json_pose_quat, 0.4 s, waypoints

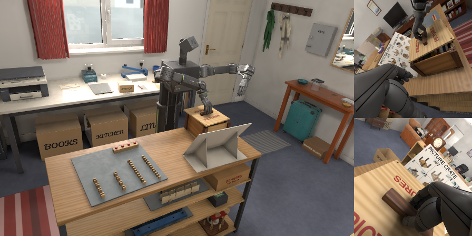R 474 -6 206, 1 -1 -100, 99 15 0, 17, tips 13 24 105, 17 53 105, 4 53 105, -11 53 102, -23 51 92. L 434 339 298, 0 0 -100, -52 85 0, 81, tips 13 10 103, 18 -89 104, 3 -90 105, -11 -90 102, -24 -88 86. Base. Camera 1796 -1124 1079, -73 48 -48, 50 86 9
{"right": {"position": [0.474, -0.006, 0.206], "rotation": [0.006, 0.651, 0.759, -0.003], "gripper": 0.017, "thumb": [0.013, 0.024, 0.105], "index": [0.017, 0.053, 0.105], "middle": [0.004, 0.053, 0.105], "ring": [-0.011, 0.053, 0.102], "little": [-0.023, 0.051, 0.092]}, "left": {"position": [0.434, 0.339, 0.298], "rotation": [0.001, -0.270, 0.963, -0.001], "gripper": 0.081, "thumb": [0.013, 0.010, 0.103], "index": [0.018, -0.089, 0.104], "middle": [0.003, -0.090, 0.105], "ring": [-0.011, -0.090, 0.102], "little": [-0.024, -0.088, 0.086]}, "base": [0.000, 0.000, 0.000]}

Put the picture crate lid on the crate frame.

{"right": {"position": [0.474, 0.020, 0.191], "rotation": [0.007, 0.693, 0.721, 0.000], "gripper": 0.002, "thumb": [0.011, 0.044, 0.098], "index": [0.017, 0.041, 0.101], "middle": [0.003, 0.049, 0.103], "ring": [-0.010, 0.050, 0.101], "little": [-0.023, 0.050, 0.091]}}
